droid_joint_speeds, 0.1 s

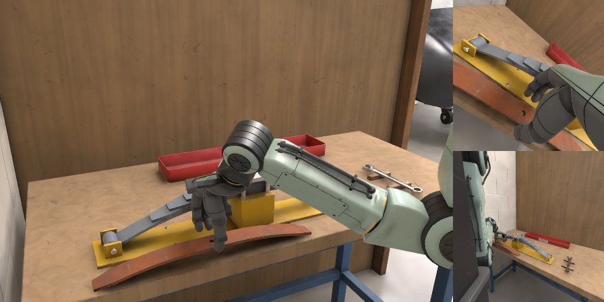R joints -21 -2 116 -28 -90 46, 525 76 58, 0 0 -100, 85 -52 0, 63, tips 20 16 149, 31 99 150, 8 98 150, -14 48 80. Torso joints 734. Base. Camera 85 653 516, 53 -77 -35, -82 -57 0

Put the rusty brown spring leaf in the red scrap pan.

[0.00, -0.05, -0.11, 0.00, 0.14, 0.08, 0.52, 0.000, 0.000, 0.000, 0.000, -0.016, 0.000, 0.000, -0.017, 0.000, 0.000, 0.000, 0.000, 0.000, 0.000, 0.000, 0.00]
